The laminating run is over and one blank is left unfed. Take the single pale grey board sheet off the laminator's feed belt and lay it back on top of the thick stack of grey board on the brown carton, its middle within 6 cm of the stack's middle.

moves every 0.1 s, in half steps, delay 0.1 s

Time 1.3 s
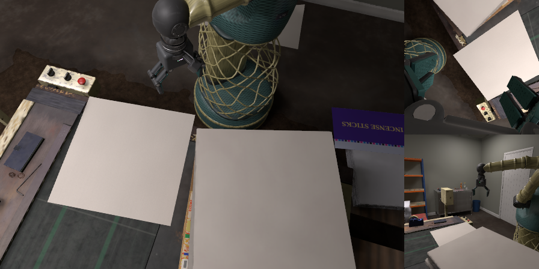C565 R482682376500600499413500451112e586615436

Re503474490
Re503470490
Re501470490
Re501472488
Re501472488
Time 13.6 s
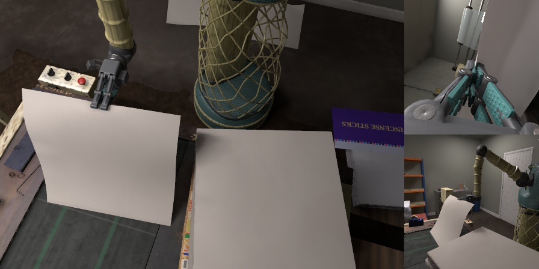C565 R423700364482500402500600500002e449582414

hold
hold
hold
hold
hold
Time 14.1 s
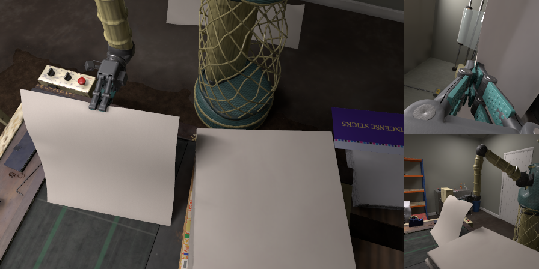C565 R423700363482500402500600500002e450581414

R504496502
hold
R502498502
hold
hold
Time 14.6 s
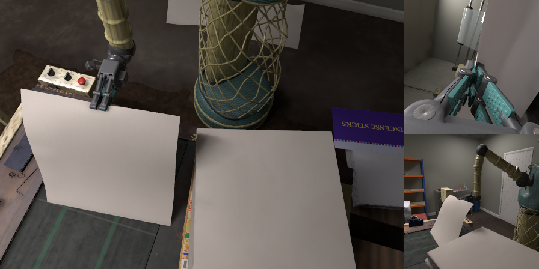C565 R423700363482500402500600500002e450581414

hold
hold
hold
hold
hold
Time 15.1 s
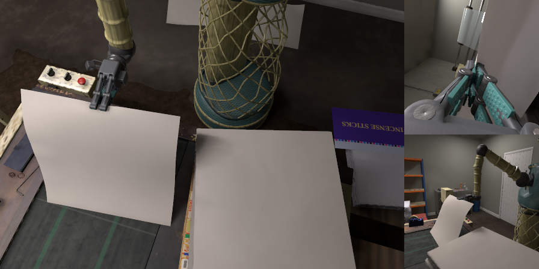C565 R423700363482500402500600500002e450581414

hold
hold
hold
R500484496
R499468488
